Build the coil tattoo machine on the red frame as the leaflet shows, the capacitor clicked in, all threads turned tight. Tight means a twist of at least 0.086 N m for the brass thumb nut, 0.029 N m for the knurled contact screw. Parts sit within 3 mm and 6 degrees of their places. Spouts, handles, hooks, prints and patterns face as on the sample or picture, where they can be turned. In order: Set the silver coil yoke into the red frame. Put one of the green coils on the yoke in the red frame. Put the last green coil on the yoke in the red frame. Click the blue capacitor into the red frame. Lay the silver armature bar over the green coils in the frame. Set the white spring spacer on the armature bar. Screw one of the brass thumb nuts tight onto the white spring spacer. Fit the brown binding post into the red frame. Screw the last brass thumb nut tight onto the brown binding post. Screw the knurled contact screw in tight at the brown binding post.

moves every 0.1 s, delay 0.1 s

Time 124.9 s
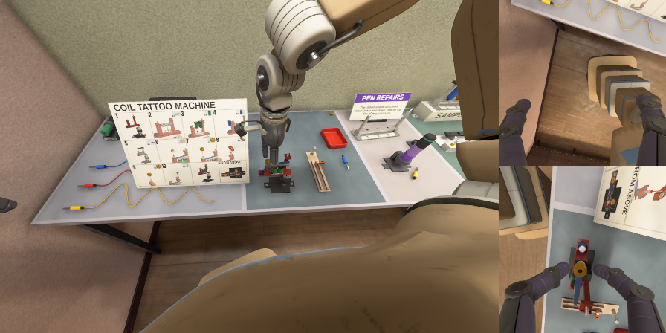C553 R513593324500600500481500598028t500476647i500521647e561493319 L406547263500600500592500538126t500575646i500426647e389479211

Rt500502499
hold
Rt500505500i500495500
hold
Rt500504500i500495500
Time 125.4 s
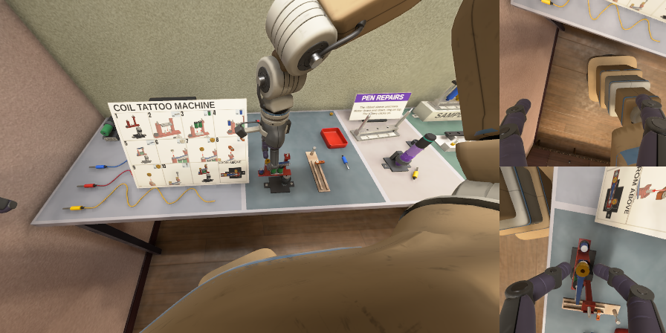C553 R513593324500600500481500598022t500480646i500519647e561493319 L406547263500600500592500538126t500575646i500426647e389479211

R501499499500501500500t500505500i500495500
R501499499500502500500t500505500i500495500
R501499499500503500500t500502500i500499500
R501499499500508500500t500503498i500493497
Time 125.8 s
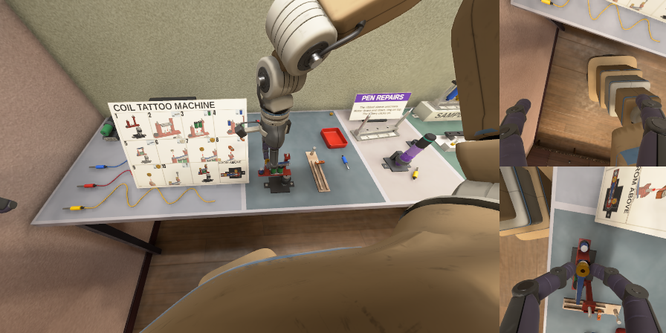C553 R513593324500600500483500599014t500485646i500515647e561494319 L406547263500600500592500538126t500575646i500426647e389479211

R501499499500526500500t500507496i500487494
R501499500500545500500t500510495i500483492
R501499499500557500500t500510496i500484493
R501499499500559500500
